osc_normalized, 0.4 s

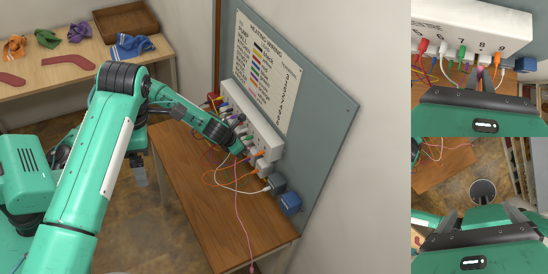R 348 5 1533, 0 0 -100, 0 -100 0, 110. L 698 347 1095, 60 17 -78, 27 -96 0, 13. Base. Camera 417 -467 2110, 10 66 -74, 99 -16 -1

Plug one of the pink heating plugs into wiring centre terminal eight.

[-0.002, 0.000, 0.000, 0.000, 0.000, 0.000, -1.00, 0.116, 0.052, 0.013, -0.022, 0.090, -0.001, 1.00, 0.000, 0.000, 0.000]
